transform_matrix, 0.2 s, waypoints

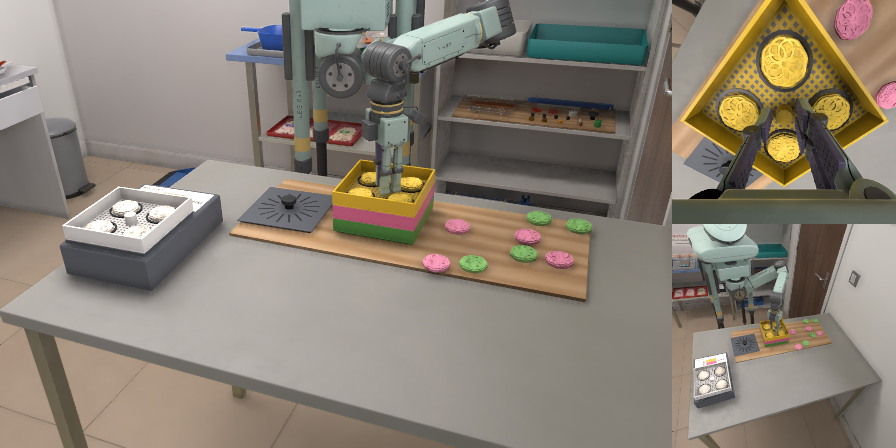R 552 138 101, 0 0 -100, 83 55 0, 30. Base. Camera 1719 247 656, -86 -16 -49, -17 99 -2
matrix: -0.554 0.832 -0.002 0.552 0.832 0.554 0.001 0.138 0.001 -0.001 -1.000 0.101; gripper: 0.030
base: 0.000 0.000 0.000

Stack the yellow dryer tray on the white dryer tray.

matrix: -0.553 0.833 0.000 0.552 0.833 0.553 0.001 0.138 0.001 0.000 -1.000 0.101; gripper: 0.016
